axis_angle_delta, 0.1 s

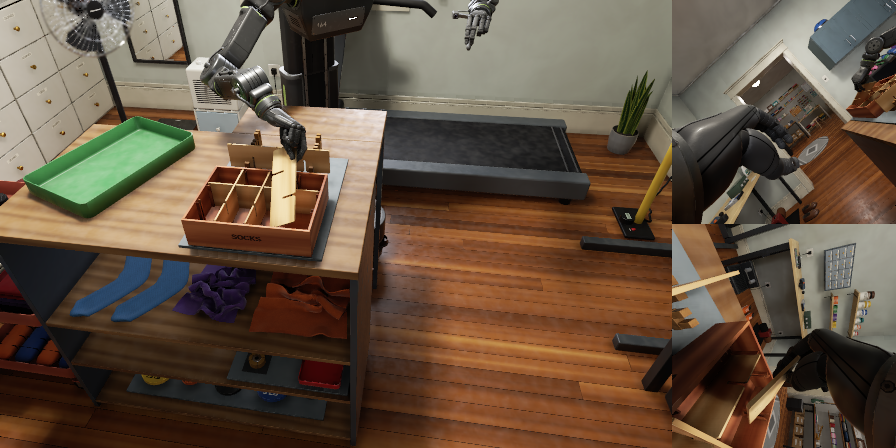R 631 -427 720, 53 -33 -78, 65 75 13, 0, tips -1 46 98, 17 36 101, 7 49 107, -9 36 47, -18 36 42. L 517 200 832, 46 -53 -71, -47 53 -70, 20, tips 13 -23 104, 19 -55 106, 6 -55 105, -8 -34 55, -18 -33 50. Base. Camera 1516 -810 1320, -67 37 -64, 50 86 -2

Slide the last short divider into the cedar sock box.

right position: 0.1 0.0 0.2; rotation: -0.60 0.39 0.70 5.7; thumb: 1.3 1.7 -0.8; index: -0.1 -0.5 -0.2; middle: -0.3 -1.9 -1.1; ring: 0.0 -0.1 0.0; little: 0.0 0.0 0.0
left position: 0.0 0.0 0.0; gripper: 2.0; thumb: 0.0 0.0 0.0; index: 0.0 0.0 0.0; ring: 0.0 0.0 0.0; little: 0.0 0.0 -0.1
base: 0.0 0.0 0.0
